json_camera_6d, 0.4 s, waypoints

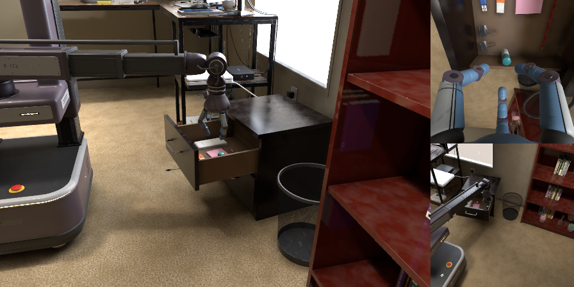R 7 -40 1239, 1 90 44, 100 2 -6, 51, tips 0 -34 147, 29 17 147, -29 17 147. Camera 675, 1 -90 -43
{"arm": {"position": [0.007, -0.040, 1.239], "rotation": [0.063, -0.439, 0.896, 0.998, 0.016, -0.063], "gripper": 0.051, "thumb": [0.000, -0.034, 0.147], "index": [0.029, 0.017, 0.147], "middle": [-0.029, 0.017, 0.147]}}

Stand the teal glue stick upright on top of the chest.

{"arm": {"position": [0.028, -0.036, 1.231], "rotation": [0.114, -0.424, 0.898, 0.993, 0.058, -0.099], "gripper": 0.052, "thumb": [0.000, -0.034, 0.147], "index": [0.029, 0.017, 0.147], "middle": [-0.029, 0.017, 0.147]}}
